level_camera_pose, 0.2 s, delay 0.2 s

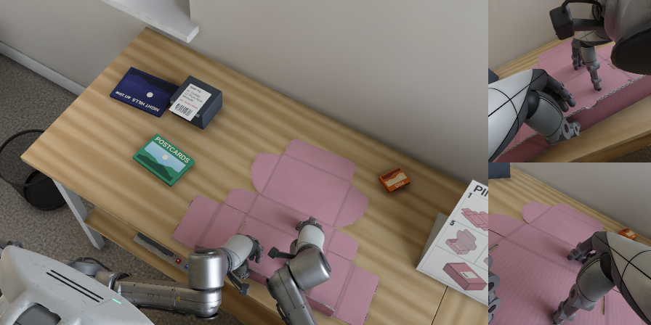R 171 1304 497, -21 97 12, 43 -2 90, 97, tips 9 -6 134, 24 103 137, 7 113 134, -11 111 131. L 50 1267 423, 18 98 -9, -47 0 -88, 28, tips 16 -32 133, 25 -77 135, 7 -76 135, -11 -77 132. Base. Camera 1323, 2 87 50, 100 -3 0
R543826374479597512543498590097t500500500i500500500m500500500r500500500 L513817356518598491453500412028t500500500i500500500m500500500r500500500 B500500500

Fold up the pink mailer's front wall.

R542829374478597510543500590083t500503500i500504499m499497501r500499501 L511818354518598491453500412031t499503501i500501500
